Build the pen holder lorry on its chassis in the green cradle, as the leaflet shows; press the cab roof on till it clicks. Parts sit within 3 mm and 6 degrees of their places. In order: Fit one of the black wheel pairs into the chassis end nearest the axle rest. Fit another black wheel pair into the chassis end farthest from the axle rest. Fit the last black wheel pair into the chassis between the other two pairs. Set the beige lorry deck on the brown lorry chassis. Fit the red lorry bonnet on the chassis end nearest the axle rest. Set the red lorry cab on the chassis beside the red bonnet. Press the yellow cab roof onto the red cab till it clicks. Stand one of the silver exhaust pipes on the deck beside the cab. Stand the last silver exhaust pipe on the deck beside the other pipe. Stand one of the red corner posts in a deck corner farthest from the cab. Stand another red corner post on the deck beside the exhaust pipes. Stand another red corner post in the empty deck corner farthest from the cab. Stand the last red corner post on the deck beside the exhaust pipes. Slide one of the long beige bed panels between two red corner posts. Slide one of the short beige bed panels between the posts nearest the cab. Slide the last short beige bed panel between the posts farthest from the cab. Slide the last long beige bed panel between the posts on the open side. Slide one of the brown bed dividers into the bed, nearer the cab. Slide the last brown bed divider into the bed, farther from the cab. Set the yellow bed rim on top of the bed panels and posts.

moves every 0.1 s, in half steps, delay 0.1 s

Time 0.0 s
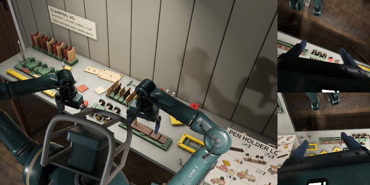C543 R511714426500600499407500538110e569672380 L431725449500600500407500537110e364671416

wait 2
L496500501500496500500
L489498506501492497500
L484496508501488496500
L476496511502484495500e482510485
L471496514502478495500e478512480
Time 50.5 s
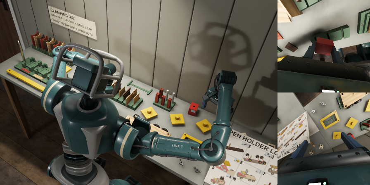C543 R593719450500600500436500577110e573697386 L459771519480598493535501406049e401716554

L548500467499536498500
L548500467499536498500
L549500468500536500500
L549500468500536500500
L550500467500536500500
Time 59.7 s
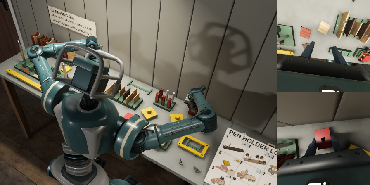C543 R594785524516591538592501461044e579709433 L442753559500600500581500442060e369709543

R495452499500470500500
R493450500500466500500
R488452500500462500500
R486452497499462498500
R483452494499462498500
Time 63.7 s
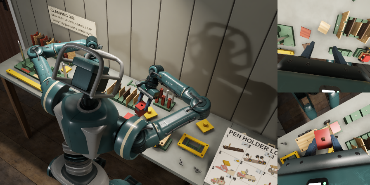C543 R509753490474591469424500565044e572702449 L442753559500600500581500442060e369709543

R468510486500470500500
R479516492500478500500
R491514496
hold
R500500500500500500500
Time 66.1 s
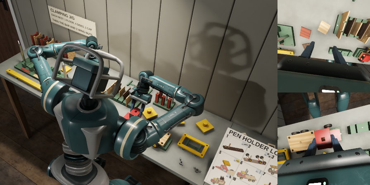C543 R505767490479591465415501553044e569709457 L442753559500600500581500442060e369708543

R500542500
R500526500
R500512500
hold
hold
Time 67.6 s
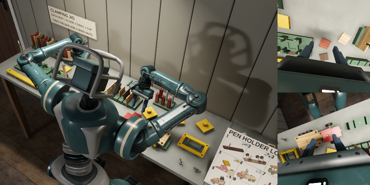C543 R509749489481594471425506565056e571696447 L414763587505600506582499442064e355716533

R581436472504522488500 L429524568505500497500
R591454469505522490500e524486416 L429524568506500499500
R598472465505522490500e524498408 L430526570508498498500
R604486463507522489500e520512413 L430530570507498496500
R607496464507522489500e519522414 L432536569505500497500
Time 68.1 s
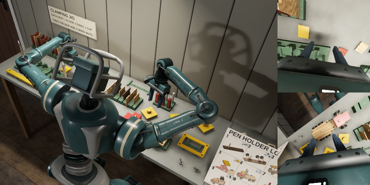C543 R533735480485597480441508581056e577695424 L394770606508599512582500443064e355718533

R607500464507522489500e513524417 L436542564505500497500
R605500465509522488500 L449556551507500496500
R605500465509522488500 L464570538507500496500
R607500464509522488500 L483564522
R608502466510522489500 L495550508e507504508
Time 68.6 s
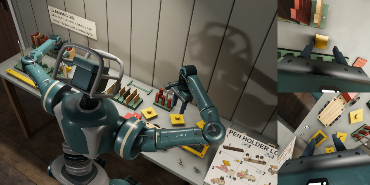C543 R562734470492599490460506592056e579702403 L380784619512598516582499442064e360721537

R605504465510520489500 L503526501503500501500
R599506466510520489500
R573512475508516490500
R544518488506510494500
R519514496
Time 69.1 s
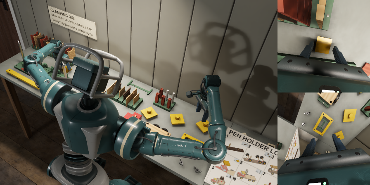C543 R586737462499600499477500597056e578709392 L380789620512598517582500442064e360721538

hold
hold
hold
L497512499500498500500
L496522498
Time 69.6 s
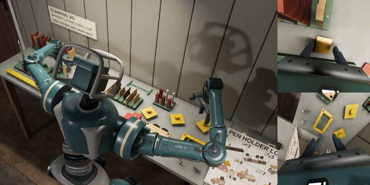C543 R587738461500600500478500598056e578709392 L380790620512598517582500443064e360721538

L499526498
L500524500
L500516500
hold
hold
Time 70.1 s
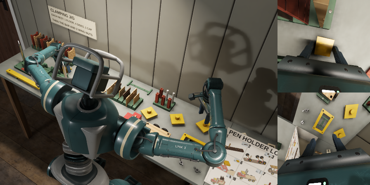C543 R587738462500600500478500598056e578709392 L379795619512598517582500443064e361722538

L500500500500500500478
hold
hold
hold
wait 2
L500486500
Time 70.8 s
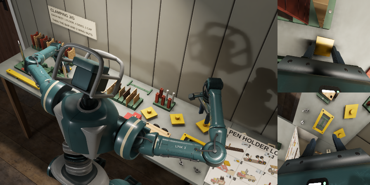C543 R587738462500600500478500598056e578709392 L379795619512598517582500443051e361722538

L500464500
L500440500
L500424500
L500414500
L499412498
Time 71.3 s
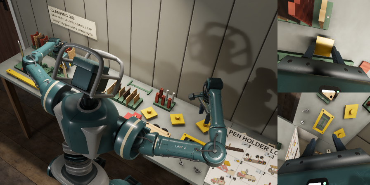C543 R587738462500600500478500598056e578709392 L379781619512598517582500443051e359719536

L500412500
L500412500
L500414500
L500414500
L502414499
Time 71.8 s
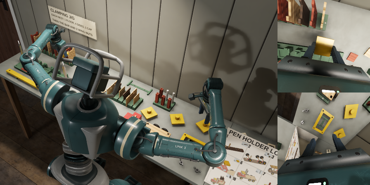C543 R587738462500600500478500598056e578709392 L379757619512598517582500443051e360714537

L502412499
L500412500e523462512
L500414500
L500412500
L500414500
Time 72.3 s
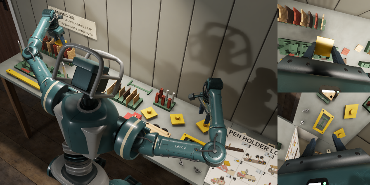C543 R587738462500600500478500598056e578709392 L379730619512598517582500443051e366704540

L500420500
L500434500500500500500
L500458500
L500482500
R500500500
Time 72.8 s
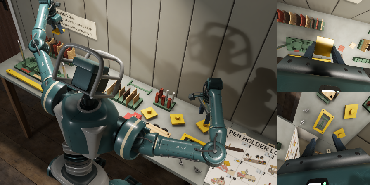C543 R587738462500600500478500598056e578709392 L379716619512598517582500443051e375695542

hold
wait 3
B500500499
B499499497
B499499495
B500499493
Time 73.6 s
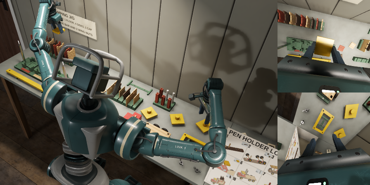C543 R587738461500600500478500598056e578709390 L380716619512598517582500443051e376695543

B500499491
B499499489
B499499488
B499499486
B499498485
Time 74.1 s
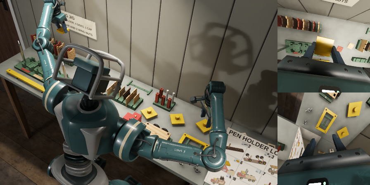C543 R588738454500600500482500598056e576709385 L388716621512598516580500440051e381695545

B499498484
B499498484
B499499483
B499498483
B499498483
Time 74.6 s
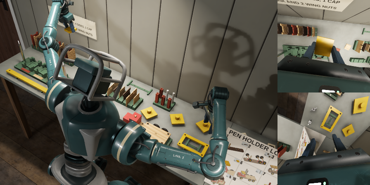C543 R590738445500600500488500599056e573709376 L400716624513598516576500435051e389695548

B499498483
B499499483
B499499485
B499498486
B499498487
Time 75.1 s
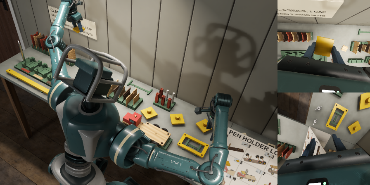C543 R591738435500600500494500600056e570709367 L412716626514598515572500430051e396695551

B499499488
B500499490
B500499492
B500499495
B499500497
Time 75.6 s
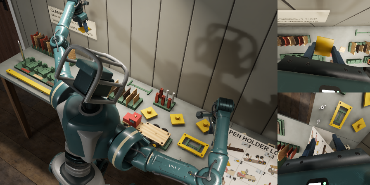C543 R591738429500600500498500600056e568709363 L420716626515598514569500428051e400695552

hold
B500500498
B500500498
B500499496
R500500500 B500499495
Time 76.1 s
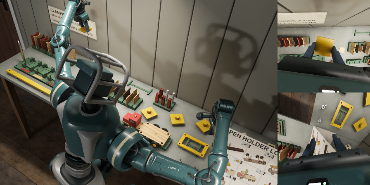C543 R591738428500600500499500600056e567709362 L421716626515598514568500427051e401695552

B500499494
B499500493
B499499492
B500499492
B500499492
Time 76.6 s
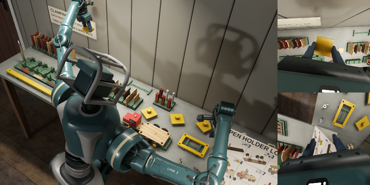C543 R591738424500600500502500600056e565709358 L427716627515598514567500425051e405695553

B499500492
B499499493
B500499495
B500500497
B500500498
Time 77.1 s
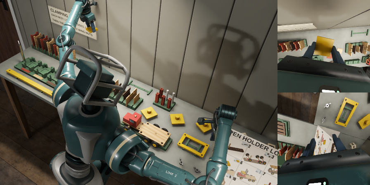C543 R591738420500600500504500600056e564709355 L432716627516598513565500424051e407696554

hold
hold
L503500500
hold
hold
L500500500500500500500
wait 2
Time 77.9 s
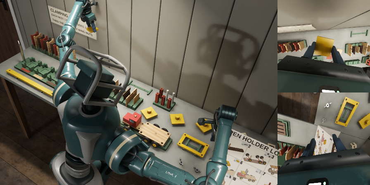C543 R591738420500600500504500600056e564709355 L432716627516598514565500424051e407696554

hold
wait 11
L511504480
L523508456500498500500
L532514434500496500500
L542516418499494499500
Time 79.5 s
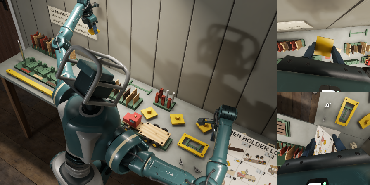C543 R591738420500600500504500600056e564709355 L436718619516598515566501425051e397701552

L547520410497494500500
L547520407497494500500
L549520406499494499500
L550520404499496499500
L550520404497496500500
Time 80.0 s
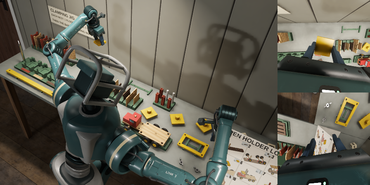C543 R591738420500600500504500600056e564709355 L451724591515598515570501428051e387708550

L550520407497494500500
L550520407499494499500
L550520407499494499500e503492500
L549518406500494500500
L552518405500494500500
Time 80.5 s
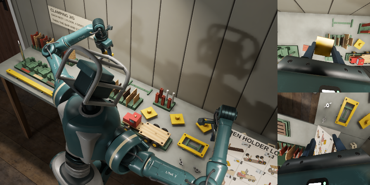C543 R591738420500600500504500600056e564709355 L462728569514598516573501432051e388708550

L552520405497496500500
L550520407497496500500
L550520407499494499500
L550520407499494499500e553468512
L549520408500494500500e562462510
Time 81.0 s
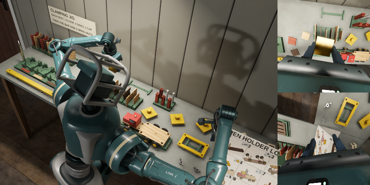C543 R591738420500600500504500600056e564709355 L476734543514598516577500436051e399702553

L547518407e572460508
L550518407497496500500e581462505
L550520407497494500500e589460499
L550522407499494499500
L549522408500494500500
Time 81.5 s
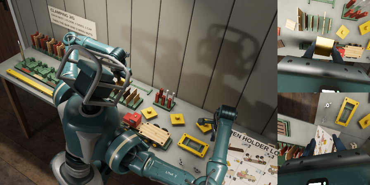C543 R591738420500600500504500600056e564709355 L489739518513598517580500440051e422691554

L547524410500494500500
L549528411499494499500
L548538413499494499500
L543548420
L531568441499496499500e579508470
